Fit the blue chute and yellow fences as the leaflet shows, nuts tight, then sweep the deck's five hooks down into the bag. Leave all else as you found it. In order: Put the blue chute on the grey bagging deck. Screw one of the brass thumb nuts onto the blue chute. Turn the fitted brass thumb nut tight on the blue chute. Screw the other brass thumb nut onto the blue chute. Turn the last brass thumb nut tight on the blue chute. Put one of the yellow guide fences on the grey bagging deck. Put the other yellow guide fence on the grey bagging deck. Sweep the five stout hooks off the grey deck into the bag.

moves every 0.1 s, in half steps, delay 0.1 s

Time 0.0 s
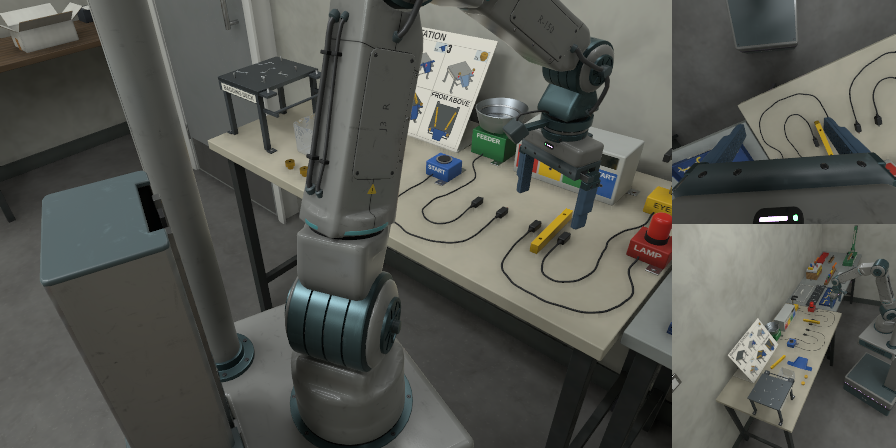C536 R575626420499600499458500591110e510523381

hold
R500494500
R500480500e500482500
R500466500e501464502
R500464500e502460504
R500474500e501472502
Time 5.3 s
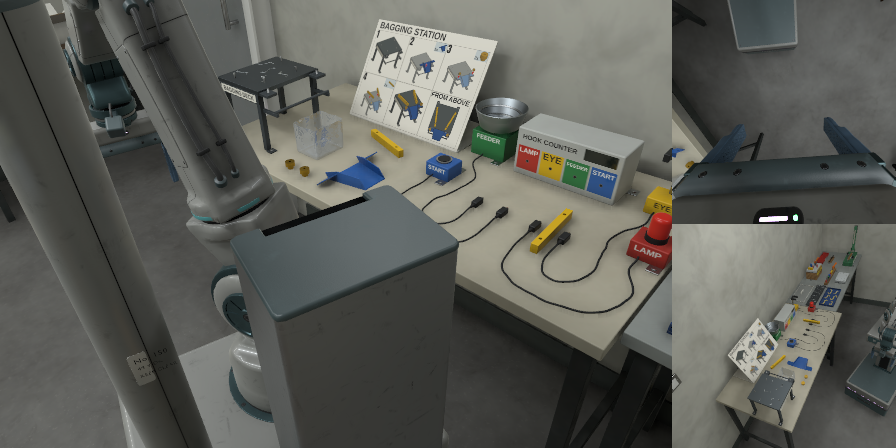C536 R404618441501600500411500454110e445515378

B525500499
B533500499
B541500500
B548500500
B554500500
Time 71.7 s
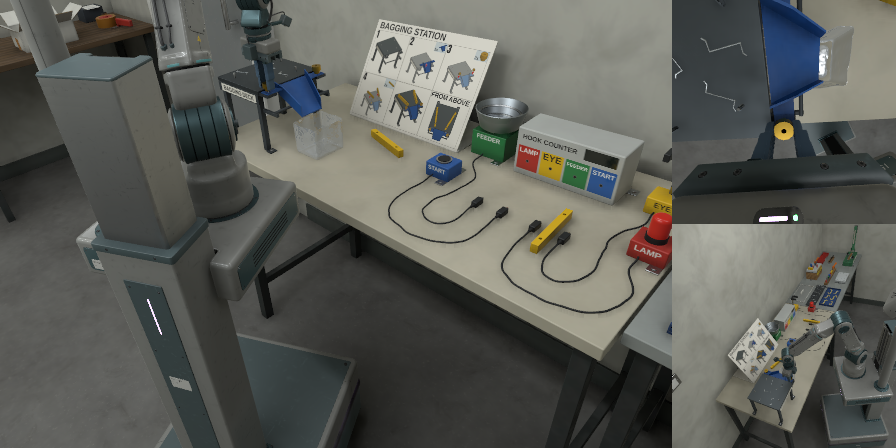C536 R443628581500600501568500427024e419519512

R500502500500612503500e475506507
R500502500500614503500
R500502500500614503500
R501502498500614503500e470508508
R501502498500614503500
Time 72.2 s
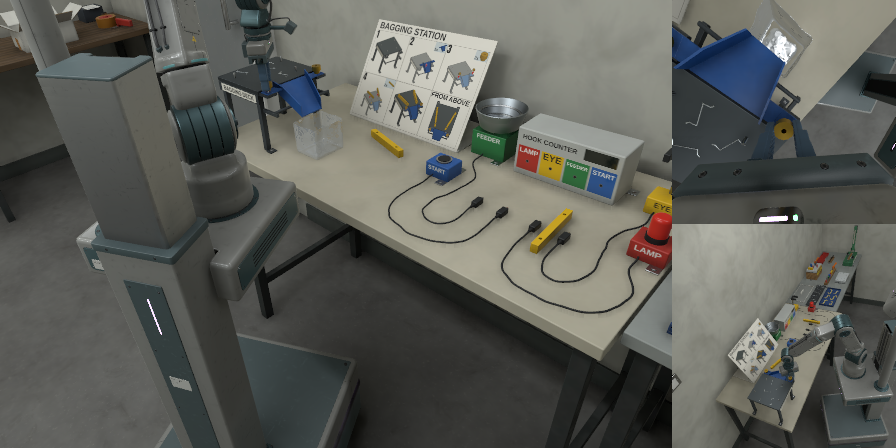C536 R443628581500600500473500404024e412520514

R501502498502614501500
R501502498500614503500e463512510
R501502498500614503500
R501502496499614502500
R501502496499614502500e454522516
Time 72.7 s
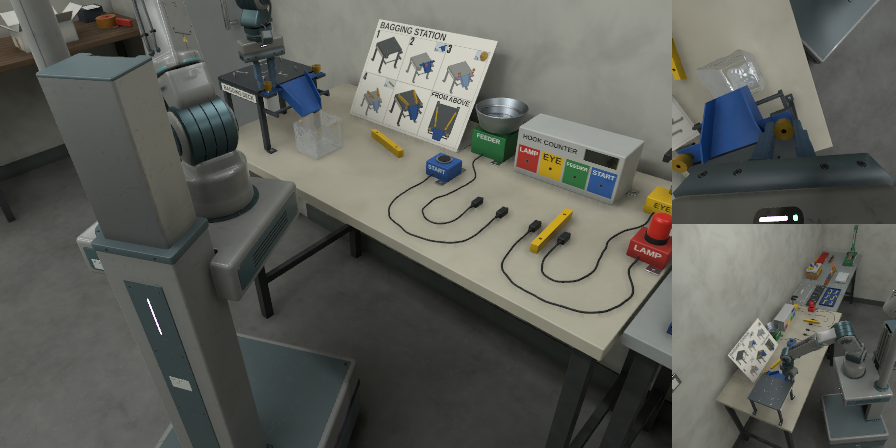C536 R443628581500600501407501465024e405523516

R501502496500614503500
R501502496500614503500e451530519
R501502496500614503500
R501502496499614502500
R498502496500614503500e451540523
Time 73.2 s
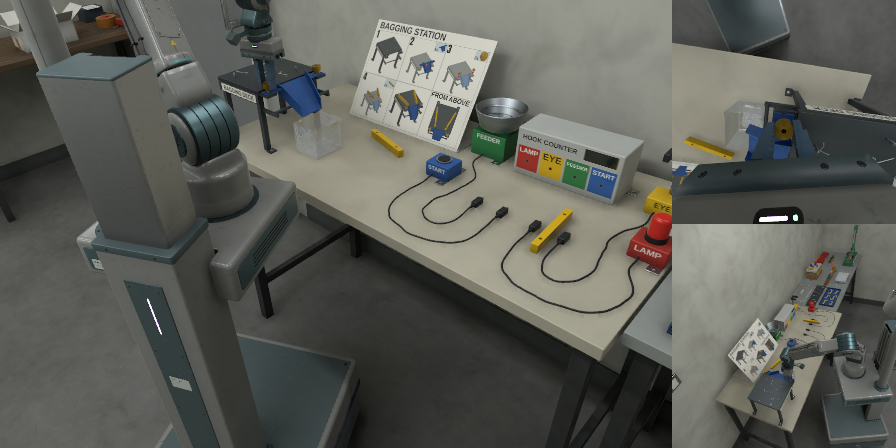C536 R443628581501600501422500563024e392530520

R498502496500614503500
R498502496500614503500
R498502496500614503500e458548524
R498502496500614503500
R498502496502614501500e461552523
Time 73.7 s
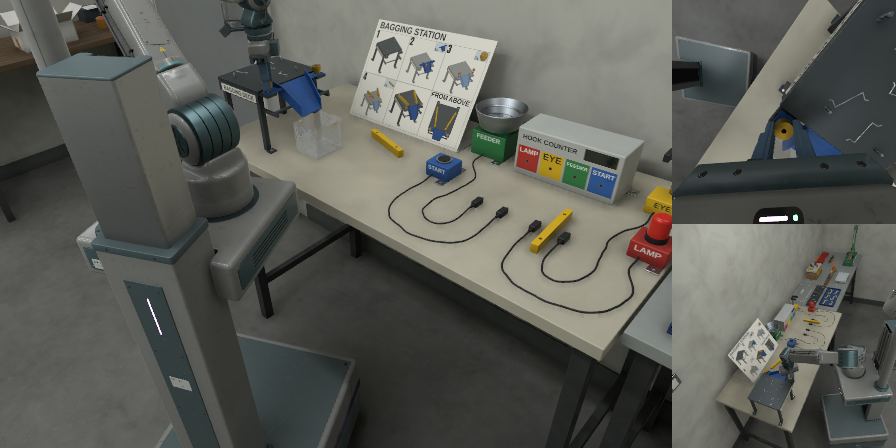C536 R443628581501600500516500599024e380541526

R498502496502614501500
R498500499502614501500
R498500499502614501500e472552522
R498500499502614501500
R498498499502612501500e477552521
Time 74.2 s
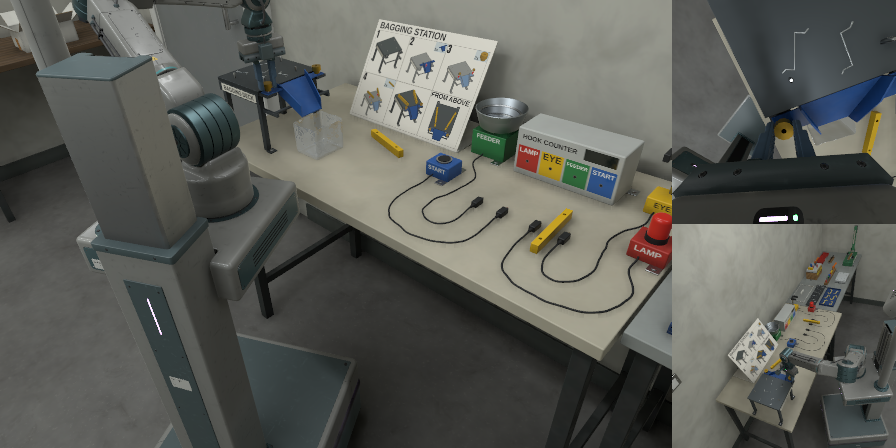C536 R443627581501600500593499536024e371554532

R498498499502604501500
R498498499502566501500
R500498497502526501500
hold
hold
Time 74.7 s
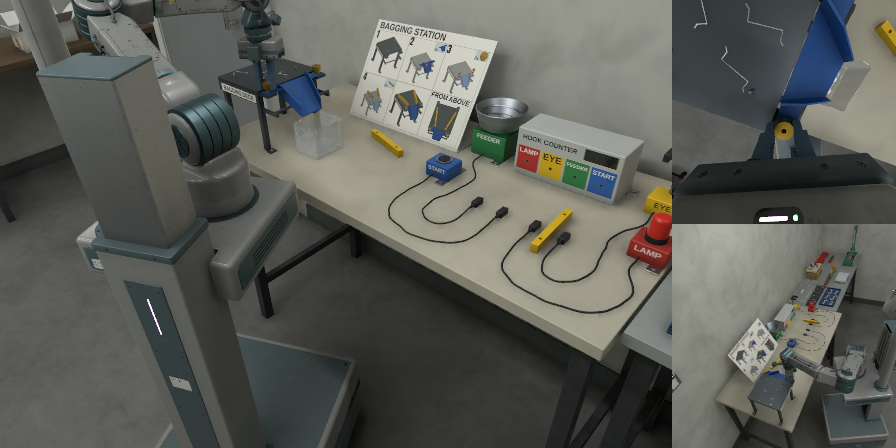C536 R443627581500600500594500465024e367563535

R500494497
R500492497
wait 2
R501494498500452500510
R501496498500406500500e515460483
R498500499500388500500
R499502502500386500500e521454481
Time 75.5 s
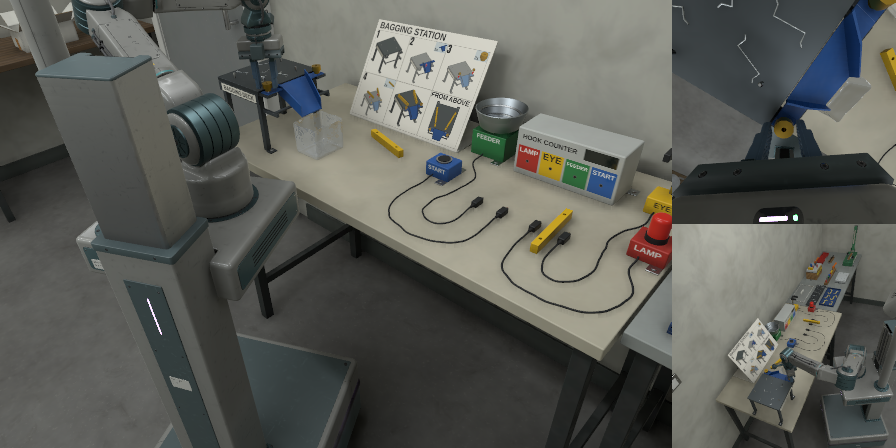C536 R443627581500600501600500498034e369559533

R500500500500386500500
R501500498500388500500
R500500500500388497500e531452478
R500500500500388497500
R500498500500388500500e536454477
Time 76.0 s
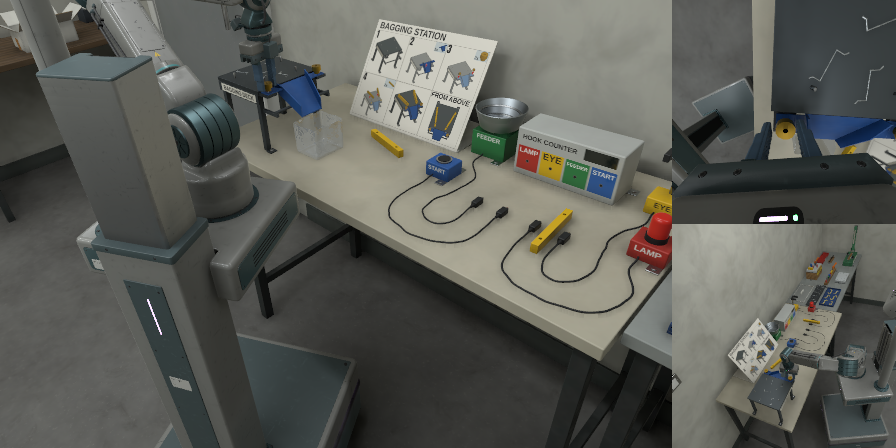C536 R443627581501600500542499591034e378543526

R502498501500388500500
R502500501500388497500
R500500500500388497500e545458479
R500498500500388500500
R500498500500388500500e549464481
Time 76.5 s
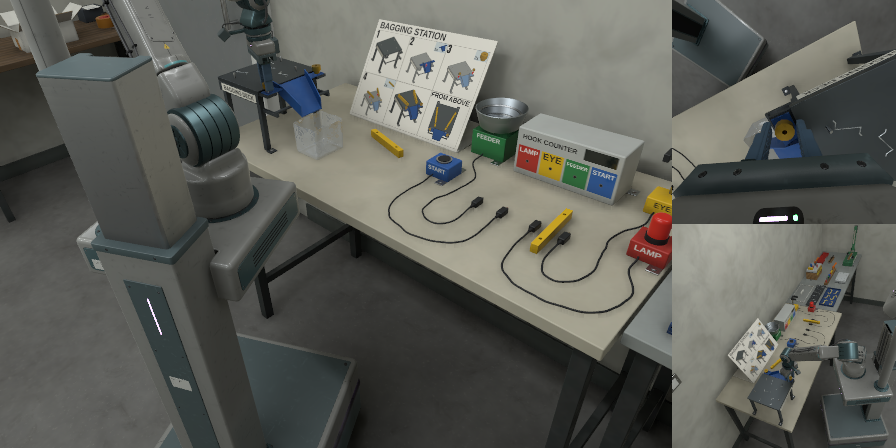C536 R443627581501600500452500588034e387533522

R500498500500388500500
R500500500500388497500
R502500501500388497500e543476485
R500500500500388500500
R500500500500388500500e539482487
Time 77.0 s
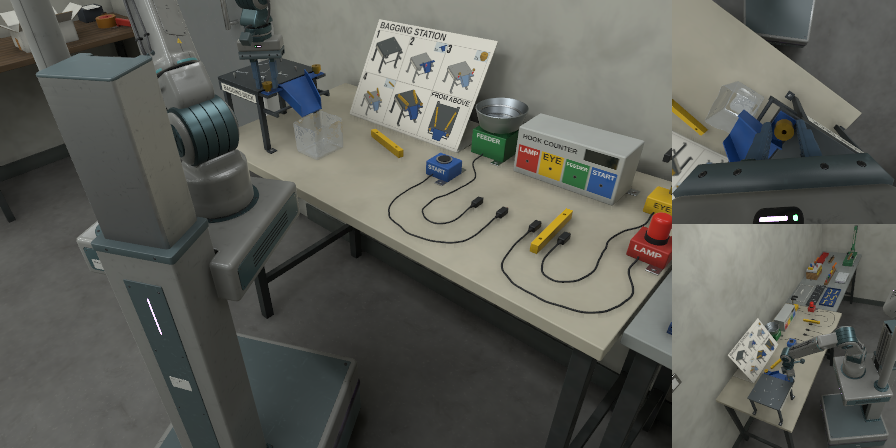C536 R443627581500600500400500502034e401525517

R501498498500388497500
R500500500500388497500
R500500500500390500500
R502500501500390500500e528490493
R500498500501388498500
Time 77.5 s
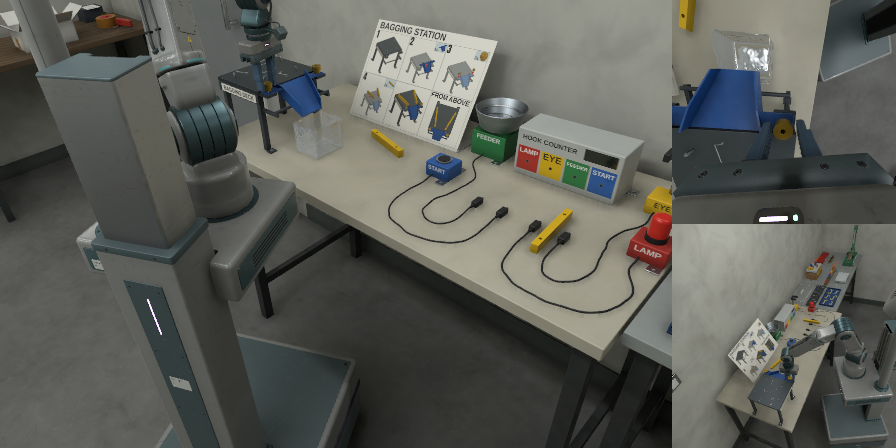C536 R443627581500600500447500415034e412521514

R497498500500388497500
R501500498500402497466
R503500500500480500500
R501500498500564503500e482504504
R501500498500606503500
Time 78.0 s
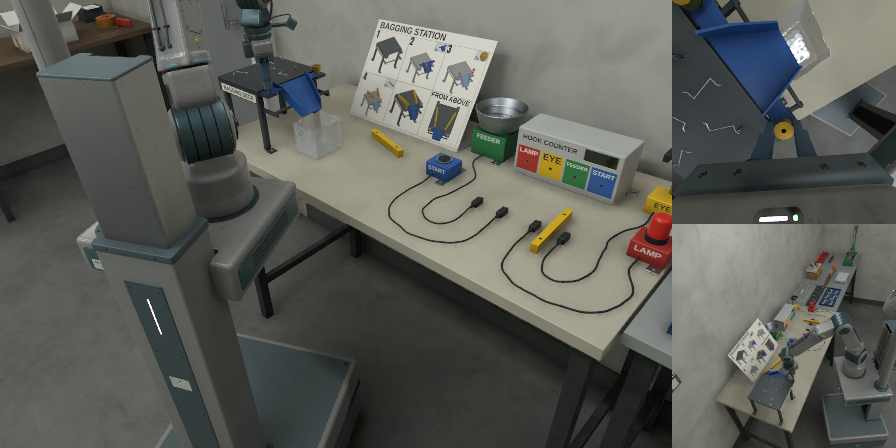C536 R443627581500600500522500402025e417519512

R501500498500614500500
R500500497500614500500e467510508
R500500497499614502500
R500500497500614503500e462514512
R500502497500612503500
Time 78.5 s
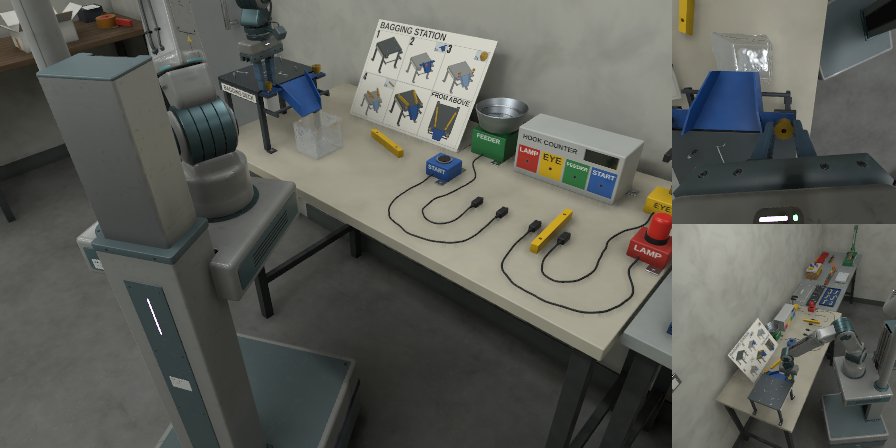C536 R443627581500600501422501438025e407522515

R500502497499612502500
R500502497499614502500e454522516
R500502497499614502500
R500502497499612502500e449530520
R500502497499612502500
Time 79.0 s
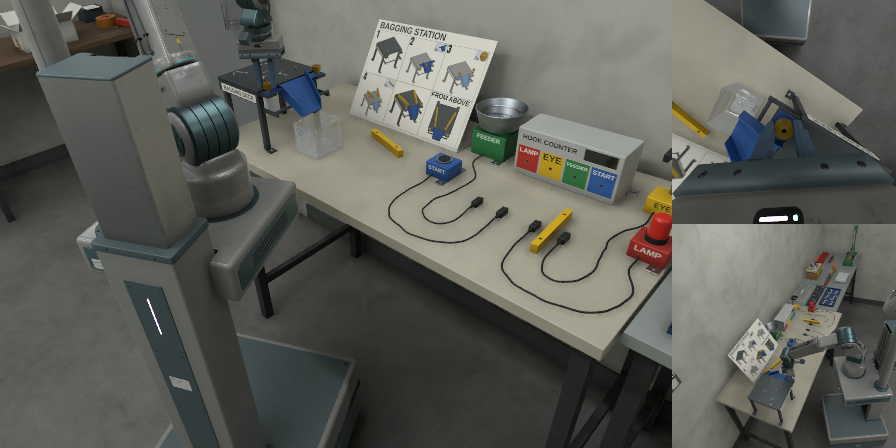C536 R443627581500600501407500537025e395528519

R500502497499612502500e447538521
R500502497500612503500
R500502497502614501500e449544522
R500502497500614500500
R500502497500612500500
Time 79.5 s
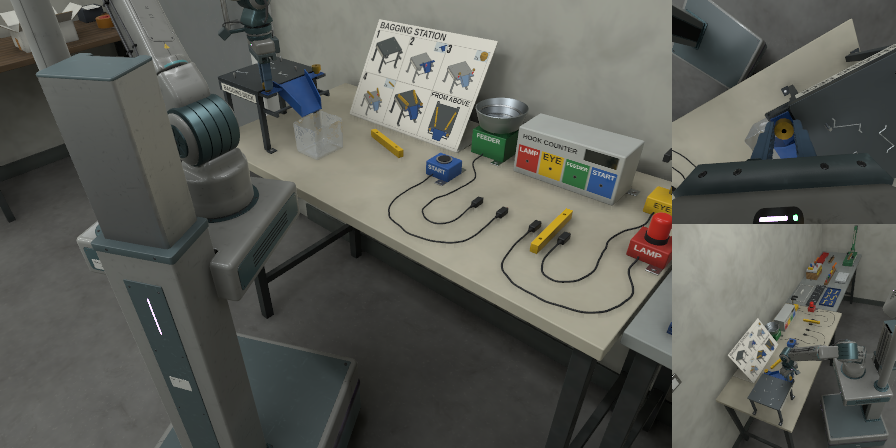C536 R443627581500600500485500599025e382538524

R500502497500612503500e458550524
R500502497500612503500
R500502497500614500500
R500502497500614500500e466554522
R500502497499612502500
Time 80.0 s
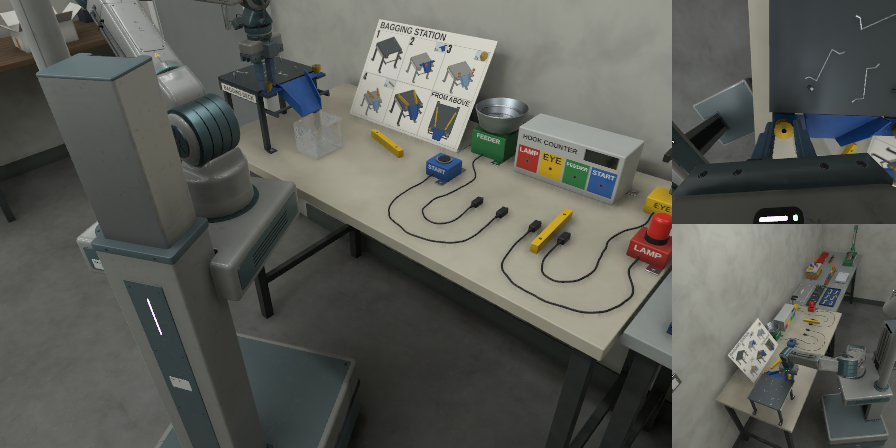C536 R443627581500600501571499571025e374548529

R500502497499612502500e474554523
R500504497500612500500
R500504500500598500510
R500504500500520500500e495514506
R500502500498436499500
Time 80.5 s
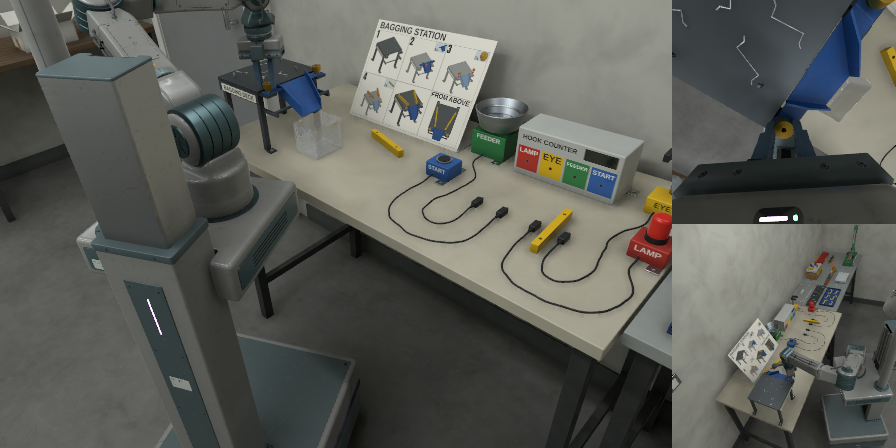C536 R443627581500600501597500476035e368561535

R501498498498396499500
R501498498501388498500e520454480
R500500500501388498500
R497500500500388500500
R500498500500388500500e533450479
